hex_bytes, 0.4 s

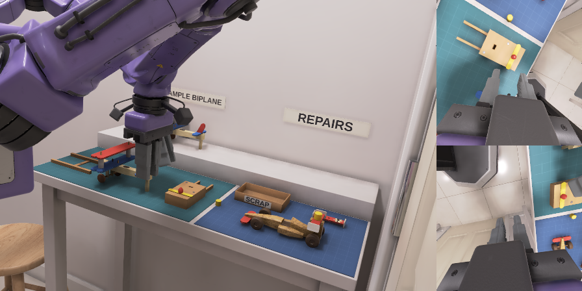R -114 287 729, 0 100 0, 46 0 89, 17. L -92 309 871, 34 93 -16, -16 -12 -98, 34. Base. Camera 409, 3 29 96, 99 -10 0

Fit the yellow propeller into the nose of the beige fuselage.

800800800800800800D108888339587D98E4AE8A41800800800
